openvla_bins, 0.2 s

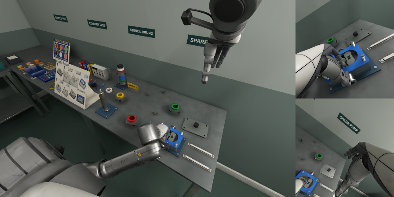R 201 -95 426, 0 75 66, 52 -56 64, 104, tips 9 -10 133, 25 112 135, 7 113 135, -11 113 131. L 99 240 719, 15 75 64, -50 62 -61, 7, tips 17 -35 123, 19 -67 124, 7 -49 67, -11 -46 61. Base. Head 31 41. Camera 719, 0 -75 -66

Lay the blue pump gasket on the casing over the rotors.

128 128 128 128 128 128 255 128 128 128 128 128 128 128 128 128 128 128 128 128 128 128 128 128 128 36 127 133 127 127 124 128 128 130 134 128 130 133 128 128 128 128 128
